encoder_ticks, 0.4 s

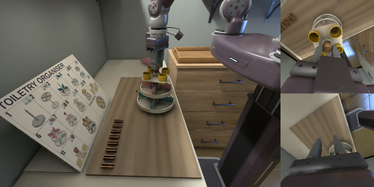R joints 20 27 20 110 0 24 -92, 390 -309 209, 0 0 -100, -95 30 1, 40. L joints -38 29 27 86 1 38 -2, 391 -74 225, -1 0 -100, -65 -76 1, 32. Torso joints 868. Base. Camera 437 529 449, 5 -85 -52, -100 -4 -2
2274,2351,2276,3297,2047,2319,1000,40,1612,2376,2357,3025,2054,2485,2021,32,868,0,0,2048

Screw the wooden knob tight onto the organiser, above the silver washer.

2274,2351,2276,3297,2047,2319,1000,40,1608,2376,2359,3023,2047,2486,1448,0,868,0,0,2048
